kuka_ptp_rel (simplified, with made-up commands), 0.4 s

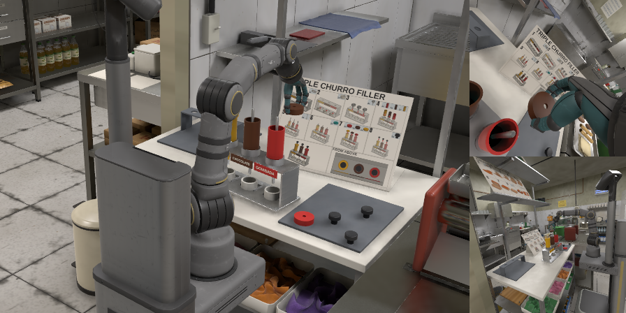R joints -64 -2 -57 89 -7 55 10, 503 45 282, 0 0 -100, 100 -2 0, 50, tips 13 8 104, 20 71 105, 5 71 105. Torso joints 503. Base. Camera -981 -808 890, 74 53 -41, 59 -81 3

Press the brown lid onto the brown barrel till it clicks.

PTP_REL {A1 -3.36, A2 -1.23, A3 9.54, A4 -1.38, A5 -7.21, A6 5.53, A7 12.16}
GRIP(34.9)
